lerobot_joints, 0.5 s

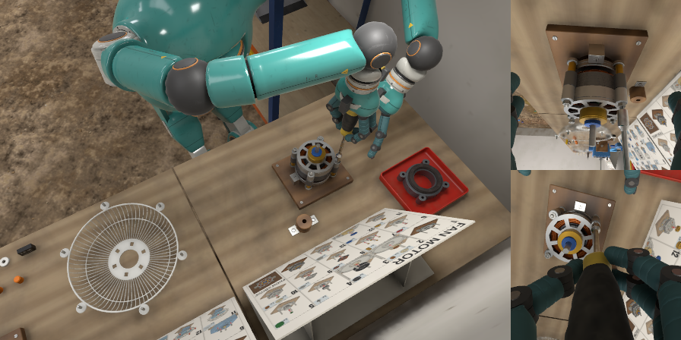R joints 141 34 -87 63 116 -96 58, 547 21 253, 0 1 -100, 100 4 0, 15, tips 0 -17 145, 12 15 145, -12 16 146. L joints 119 70 -90 92 -45 65 23, 527 108 133, -13 -56 -82, 97 -24 1, 126, tips 0 75 146, 12 -74 147, -12 -74 147. Torso joints 387. Base. Camera 762 -419 930, -36 30 -88, 68 73 -3
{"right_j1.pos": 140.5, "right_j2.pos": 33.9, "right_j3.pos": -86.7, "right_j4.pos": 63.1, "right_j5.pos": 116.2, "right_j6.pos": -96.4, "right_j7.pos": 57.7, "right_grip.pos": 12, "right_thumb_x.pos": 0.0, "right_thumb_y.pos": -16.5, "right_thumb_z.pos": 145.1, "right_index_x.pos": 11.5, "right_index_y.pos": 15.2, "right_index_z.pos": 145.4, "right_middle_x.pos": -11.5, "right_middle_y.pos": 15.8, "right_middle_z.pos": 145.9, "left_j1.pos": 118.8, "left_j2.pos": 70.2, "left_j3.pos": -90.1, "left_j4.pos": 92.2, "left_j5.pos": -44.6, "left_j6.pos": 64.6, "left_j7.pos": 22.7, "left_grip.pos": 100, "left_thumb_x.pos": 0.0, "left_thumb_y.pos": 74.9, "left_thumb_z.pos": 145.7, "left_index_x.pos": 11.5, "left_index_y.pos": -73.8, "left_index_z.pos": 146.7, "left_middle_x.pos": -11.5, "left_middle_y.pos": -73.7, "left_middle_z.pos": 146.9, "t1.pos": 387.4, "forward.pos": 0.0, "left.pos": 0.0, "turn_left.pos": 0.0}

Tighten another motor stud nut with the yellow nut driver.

{"right_j1.pos": 139.8, "right_j2.pos": 34.3, "right_j3.pos": -86.7, "right_j4.pos": 64.4, "right_j5.pos": 115.8, "right_j6.pos": -95.6, "right_j7.pos": 58.4, "right_grip.pos": 0, "right_thumb_x.pos": 0.0, "right_thumb_y.pos": 4.5, "right_thumb_z.pos": 135.1, "right_index_x.pos": 11.5, "right_index_y.pos": -2.9, "right_index_z.pos": 137.4, "right_middle_x.pos": -11.5, "right_middle_y.pos": -2.1, "right_middle_z.pos": 138.0, "left_j1.pos": 118.8, "left_j2.pos": 70.3, "left_j3.pos": -90.1, "left_j4.pos": 92.2, "left_j5.pos": -44.6, "left_j6.pos": 64.6, "left_j7.pos": 22.6, "left_grip.pos": 100, "left_thumb_x.pos": 0.0, "left_thumb_y.pos": 75.6, "left_thumb_z.pos": 145.8, "left_index_x.pos": 11.5, "left_index_y.pos": -72.8, "left_index_z.pos": 146.4, "left_middle_x.pos": -11.5, "left_middle_y.pos": -72.9, "left_middle_z.pos": 146.5, "t1.pos": 387.5, "forward.pos": 0.0, "left.pos": -0.1, "turn_left.pos": 0.0}
